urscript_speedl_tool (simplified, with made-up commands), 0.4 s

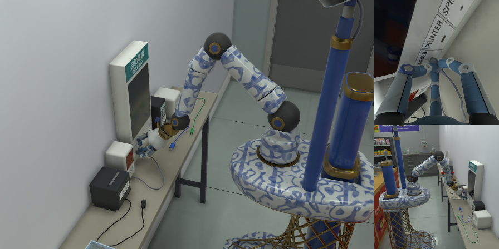R -183 1138 1431, -64 74 18, 70 67 -24, 8, tips 0 -7 141, 14 4 144, -14 4 144. Base. Camera 1977, 0 57 82, 100 0 0

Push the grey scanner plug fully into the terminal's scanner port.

speedl(in_tool([0.001, -0.017, 0.016, 0.00, 0.00, 0.00]), a=5)
rq_move(255)
set_thumb([0.000, 0.001, 0.001])
set_index([-0.003, -0.002, -0.003])
set_middle([0.002, -0.003, -0.003])
set_base([0.000, 0.000, 0.000])
